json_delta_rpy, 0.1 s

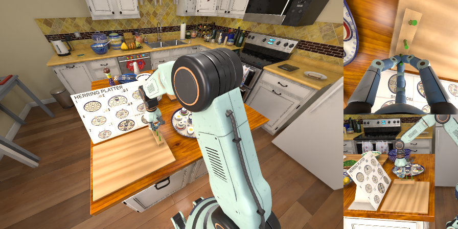R 490 56 76, -1 0 -100, 28 96 0, 4, tips 0 -9 147, 8 5 148, -10 6 147. Base. Camera 45 172 616, 64 -33 -70, -47 -89 0

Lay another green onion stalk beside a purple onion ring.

{"arm": {"grip": 0.00, "thumb": {"thumb_x": 0.0, "thumb_y": 1.4, "thumb_z": -0.5}, "index": {"index_x": -1.4, "index_y": -1.2, "index_z": -0.5}, "middle": {"middle_x": 1.7, "middle_y": -0.8, "middle_z": -0.9}}}
